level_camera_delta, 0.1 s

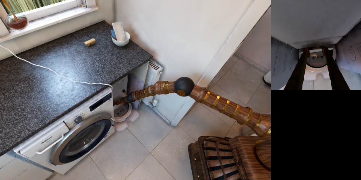R -46 1440 880, -36 86 37, 72 0 69, 64. Camera 1712, 7 81 59, 100 -9 0

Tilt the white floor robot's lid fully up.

R516515485500500499500
